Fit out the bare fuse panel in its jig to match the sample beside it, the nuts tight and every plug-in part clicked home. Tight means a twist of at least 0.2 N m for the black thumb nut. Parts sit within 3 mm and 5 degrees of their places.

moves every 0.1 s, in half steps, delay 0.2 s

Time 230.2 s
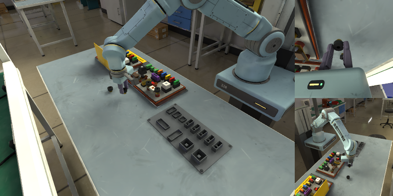C541 R462624412500600500456500410026e531531422

R512492545502416499500
R511492547502414499500
R513494547500416500500
R512492545500416500500
R512490545500414500500
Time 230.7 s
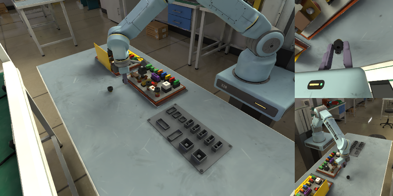C541 R465620424500600500533500406026e533526436

R510492546500416500500
R511494547500416500500e510496561
R513494547500414500500
R513494547500416500500
R512492545500416500500
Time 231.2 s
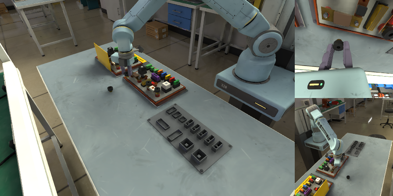C541 R468618437500600500591500459026e536523451

R510494546500418500500
R511496541502426499500
R510500535501438497500
R506506524499456498500
R502512514500474500500
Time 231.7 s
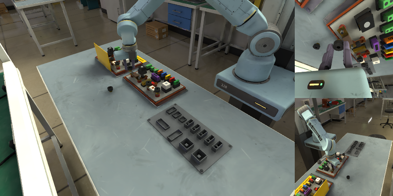C541 R472617449500600500594500535026e540523464

R502508504
hold
R500500500500500500500
R500500500
hold
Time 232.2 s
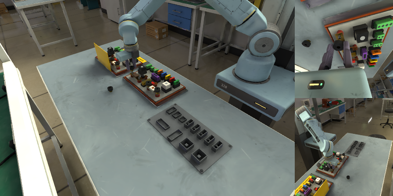C541 R473618452500600500583500555026e540524468

R499502503498498501500
R498508505
R500512504
R500514500
R500514500
R500514500
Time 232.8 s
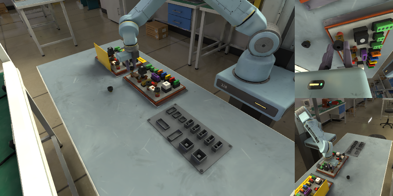C541 R473620453500600499583500556026e540525469

hold
hold
R501504497500532500500
R501504493500566500500
R502504490500590500500
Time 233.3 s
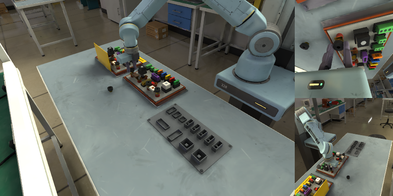C541 R473622453500600499583500556026e539526469

R500504489500602500500
R497502488500610500500e495494467
R495502489500610500500
R492502490500610500500
R491502493500610500500
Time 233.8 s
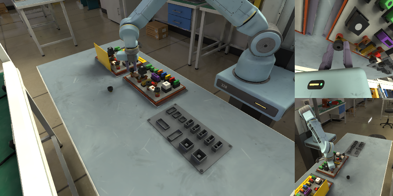C541 R473622450500600500597500476026e538523461

R489502494500610500500
R488502497500608500500
R487502499500608500500
R486502502500610500500
R487502505500610500500
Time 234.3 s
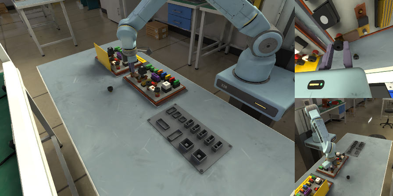C541 R471622448500600500529500404026e537522450

R488502507500610500500
R489502511500612500500
R492502512500610500500
R495502513500608500500
R495502515500610500500
